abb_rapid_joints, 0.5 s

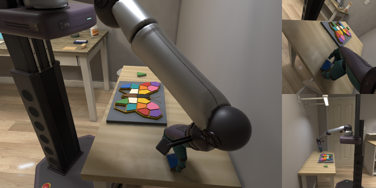R joints 19 101 -23 18 -142 -97 19, 579 -174 25, 0 0 -100, -67 74 0, 35, tips 15 12 124, 15 79 125, 7 44 74, -10 40 66, -22 39 60. Torso joints 847. Base. Camera 614 -515 444, -31 78 -54, 93 38 2
MoveAbsJ [18.6,101.3,-22.9,17.6,-141.9,-97.4,19.3], vmax, fine, tool0;
g_MoveTo 34.6;
Set_thumb [14.8,11.8,124.5];
Set_index [14.7,79.0,125.1];
Set_middle [6.6,43.8,74.1];
Set_ring [-9.7,40.3,65.6];
Set_little [-21.7,39.3,59.5];
Set_torso [847.3];
Set_base [0.0,0.0,0.0];

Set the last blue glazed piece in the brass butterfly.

MoveAbsJ [19.0,102.4,-23.0,16.1,-141.8,-97.4,19.6], vmax, fine, tool0;
g_MoveTo 23.2;
Set_thumb [14.7,19.2,124.5];
Set_index [14.8,69.6,125.1];
Set_middle [6.6,43.9,73.3];
Set_ring [-9.8,40.1,66.1];
Set_little [-21.6,39.3,59.6];
